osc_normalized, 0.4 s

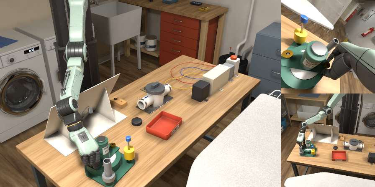R 726 -264 925, -4 -1 -100, 99 13 -4, 17, tips 20 31 149, 20 83 150, 8 51 88, -14 49 79. Base. Camera 1600 -532 1819, -73 43 -53, 51 86 -1

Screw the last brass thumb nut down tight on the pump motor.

[0.000, 0.000, 0.000, 0.000, 0.000, 0.000, 0.84, -0.001, 0.030, 0.000, 0.004, -0.050, 0.001, 0.000, 0.000, 0.000, 0.000, 0.000, 0.000, 0.000, 0.000, 0.000]
